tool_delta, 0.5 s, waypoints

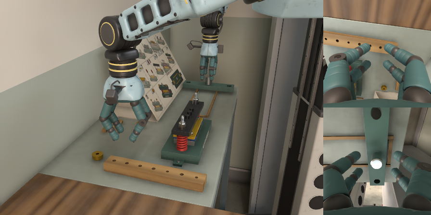R 189 386 1216, 0 100 0, 29 0 96, 57, tips 18 -37 131, 19 36 131, -19 36 131, -19 -37 131. L -81 329 616, 0 100 -3, -98 1 19, 24, tips 19 20 131, 19 -20 131, -19 -20 131, -19 20 131. Base. Camera 1273, 0 40 92, 100 1 0

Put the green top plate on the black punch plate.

R499500500500500500501t500500500i500500500m500500500r500500500 L542524510499497498501i500500500m500501500r500500499 B500500500
